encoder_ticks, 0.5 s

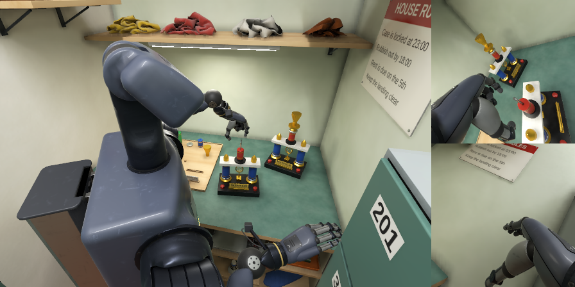R joints -11 13 -38 128 -70 -45 63, 469 -84 1013, 84 -2 -54, 54 -2 84, 96, tips 15 -12 123, 21 106 124, 4 106 125, -13 107 122, -28 104 102. L joints -29 70 44 129 64 -79 32, 413 426 1077, 2 -1 -100, -99 -13 -2, 44, tips 15 -7 120, 15 -89 124, 6 -44 75, -10 -40 66, -21 -39 60. Torso joints 754. Base. Camera 78 -360 1602, 24 80 -55, 96 -29 -1
1927,2194,1612,3508,1250,1536,2768,96,15,-12,123,21,106,124,4,106,125,-13,107,122,-28,104,102,1721,2840,2548,3520,2780,1154,2413,44,15,-7,120,15,-89,124,6,-44,75,-10,-40,66,-21,-39,60,754,0,0,2048

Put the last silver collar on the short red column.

1926,2193,1612,3507,1248,1537,2769,96,15,-12,123,21,106,124,4,106,125,-13,107,122,-28,104,102,1674,2673,2598,3509,2607,1133,2474,30,16,-17,109,16,-79,113,6,-44,74,-10,-41,66,-21,-38,60,754,0,0,2048
